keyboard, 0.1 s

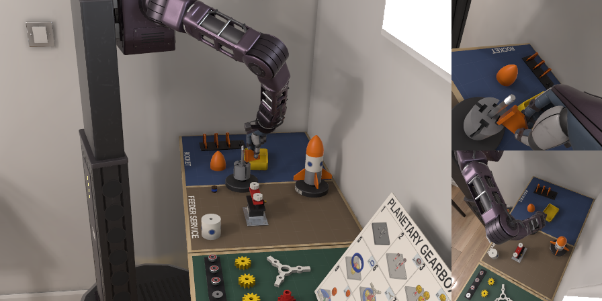R 99 775 1574, 4 100 -7, -38 8 92, 0, tips 13 33 104, 20 45 105, 5 46 105, -9 36 47, -18 35 43. Base. Camera 873, 0 44 90, 100 -1 0

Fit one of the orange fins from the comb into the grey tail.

> f2 w1 q1
